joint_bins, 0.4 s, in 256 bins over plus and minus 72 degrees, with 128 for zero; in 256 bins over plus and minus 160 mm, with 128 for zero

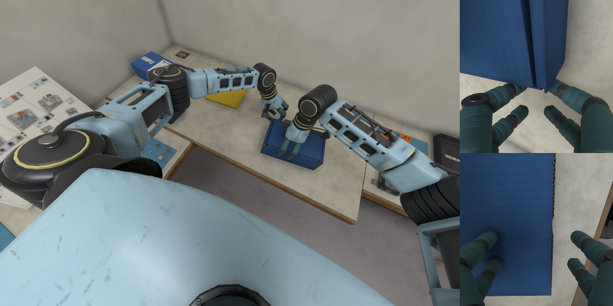R joints 69 18 -81 86 69 -91 -119, 473 -23 92, 1 0 -100, -99 -11 -1, 82, tips 19 -51 131, 19 46 131, -19 46 132, -19 -51 131. L joints 70 24 -85 62 89 -55 -52, 615 67 62, 20 -41 -89, -3 91 -42, 18, tips 19 17 131, 19 -17 131, -19 -17 131, -19 17 131. Torso joints 721. Base. Head 29 63. Camera 110 31 601, 40 22 -89, 48 -88 0

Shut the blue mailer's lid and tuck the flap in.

127 127 128 125 129 128 126 109 128 139 128 128 115 128 128 115 128 128 145 128 128 128 128 128 128 128 128 42 128 128 128 128 128 128 128 128 128 128 128 128 128 128 128 128 128 128
